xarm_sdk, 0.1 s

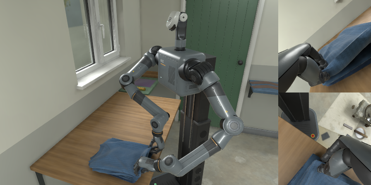R 283 96 71, 44 -46 -77, -53 56 -64, 2, tips 18 31 125, 24 50 125, 6 49 125, -12 46 120. L 424 228 70, 31 -33 -89, -61 65 -45, 4, tips 14 -33 123, 24 -53 125, 6 -54 127, -13 -49 121. Base. Camera 709 962 895, -34 -85 -41, -92 39 -3
right.set_servo_cartesian([282.5, 95.9, 71.4, -140.4, 0.0, -136.3])
right.set_gripper_position(18)
right.move_thumb(18.1, 31.2, 124.8)
right.move_index(23.7, 49.9, 124.8)
right.move_middle(5.6, 49.4, 124.9)
right.move_ring(-12.5, 45.9, 119.6)
left.set_servo_cartesian([423.5, 227.8, 70.4, -153.1, 0.3, -136.7])
left.set_gripper_position(32)
left.move_thumb(13.8, -33.3, 123.5)
left.move_index(24.0, -53.0, 125.2)
left.move_middle(5.6, -53.8, 126.9)
left.move_ring(-12.8, -49.4, 121.5)
base.move(0.0, 0.0, 0.0)

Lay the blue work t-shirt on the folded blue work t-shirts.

right.set_servo_cartesian([282.6, 96.1, 71.3, -140.3, 0.0, -136.3])
right.set_gripper_position(0)
right.move_thumb(19.6, 56.2, 114.3)
right.move_index(23.2, 42.4, 120.8)
right.move_middle(5.6, 48.4, 121.9)
right.move_ring(-13.0, 50.4, 120.1)
left.set_servo_cartesian([423.2, 228.3, 70.0, -153.1, 0.3, -136.6])
left.set_gripper_position(4)
left.move_thumb(18.8, -55.3, 114.5)
left.move_index(23.5, -44.5, 120.2)
left.move_middle(5.6, -48.8, 121.9)
left.move_ring(-13.3, -51.4, 120.5)
base.move(0.1, 0.0, 0.0)
